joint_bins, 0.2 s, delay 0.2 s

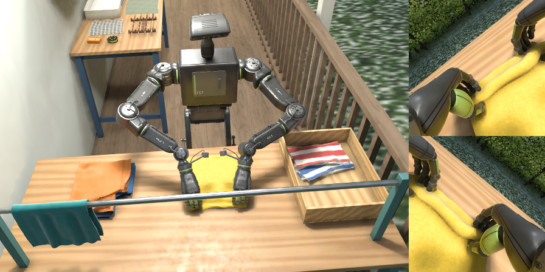R joints 86 33 -112 94 35 -42 85, 577 -90 821, 12 13 -98, 97 18 14, 35, tips 15 22 125, 21 72 125, 4 72 125, -13 73 121, -28 75 109. L joints 68 35 -88 94 33 -51 69, 573 79 821, 11 -14 -98, -98 17 -13, 26, tips 15 -28 124, 21 -68 125, 4 -71 125, -13 -66 122, -28 -67 109. Torso joints 392. Base. Camera 1617 -79 2119, -75 2 -66, 6 100 -3

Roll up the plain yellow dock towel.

124 131 129 136 109 122 140 50 128 131 128 128 125 128 128 125 128 128 125 128 128 125 128 123 131 129 135 111 127 136 0 130 115 121 127 136 125 128 133 126 128 129 128 128 130 128 127 128 128 128
